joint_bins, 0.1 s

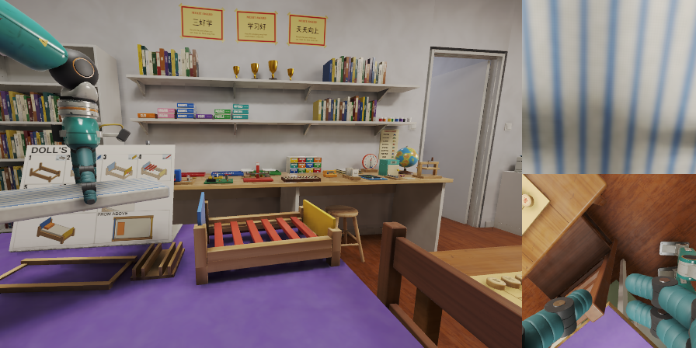R joints 81 90 -45 124 105 -98 -123, 375 -293 1069, 8 0 -100, -100 0 -8, 25, tips 0 -22 145, 12 21 146, -12 21 147. L joints 9 121 -23 92 -57 66 -113, 342 586 976, -1 0 -100, -27 -96 0, 126, tips 0 89 137, 12 -87 138, -12 -88 138. Torso joints 468. Base. Head 34 9. Camera 184 52 1077, 82 56 -15, 56 -83 0

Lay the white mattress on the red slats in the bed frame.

128 128 128 128 128 128 128 51 128 128 128 128 128 128 128 128 128 146 103 139 125 102 155 135 255 128 128 128 128 128 128 128 128 128 128 128 128 128 128 128
